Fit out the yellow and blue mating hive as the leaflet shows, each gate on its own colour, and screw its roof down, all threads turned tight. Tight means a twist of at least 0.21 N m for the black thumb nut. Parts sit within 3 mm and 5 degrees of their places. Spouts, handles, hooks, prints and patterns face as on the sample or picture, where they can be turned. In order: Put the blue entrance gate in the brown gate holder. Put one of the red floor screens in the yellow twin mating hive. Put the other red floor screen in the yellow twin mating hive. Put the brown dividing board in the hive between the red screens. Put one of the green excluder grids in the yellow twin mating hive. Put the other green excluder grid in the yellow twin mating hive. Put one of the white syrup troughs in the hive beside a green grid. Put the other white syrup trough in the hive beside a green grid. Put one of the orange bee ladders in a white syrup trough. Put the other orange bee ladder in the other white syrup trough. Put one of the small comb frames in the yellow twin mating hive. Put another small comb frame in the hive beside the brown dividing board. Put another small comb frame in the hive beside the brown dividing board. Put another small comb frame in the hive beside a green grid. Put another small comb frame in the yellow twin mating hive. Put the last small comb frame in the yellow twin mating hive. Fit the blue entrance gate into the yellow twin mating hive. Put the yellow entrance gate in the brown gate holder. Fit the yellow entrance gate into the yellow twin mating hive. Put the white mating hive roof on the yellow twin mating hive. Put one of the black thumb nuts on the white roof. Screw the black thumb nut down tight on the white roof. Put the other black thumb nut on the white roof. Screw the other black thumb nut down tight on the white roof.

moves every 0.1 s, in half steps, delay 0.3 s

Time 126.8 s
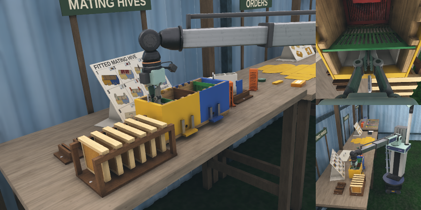C519 R491572463500600499566500425003e515517467

R500500500
hold
R500500500501500498512
hold
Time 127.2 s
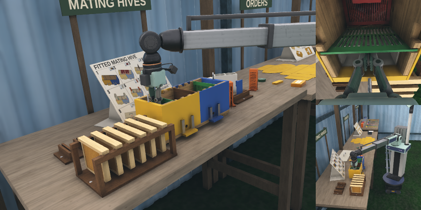C519 R491573463500600500566500425003e516517467

hold
hold
R500492500
R500476500
R502450501
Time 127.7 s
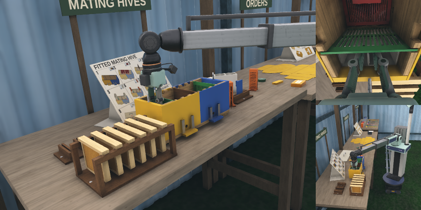C519 R491573463500600500566500425018e515517466

R504422505
R514414518500496500500
R528426539500492500500
R547454563500486500516
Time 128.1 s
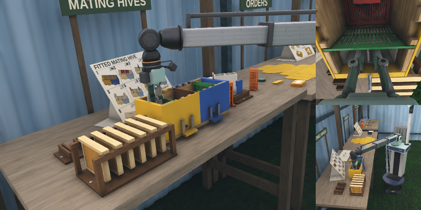C519 R491569463500600500566500425018e515514466

R565478587500482500500
R577494601500480500500
R583502608500478500500
R585504612500478500500
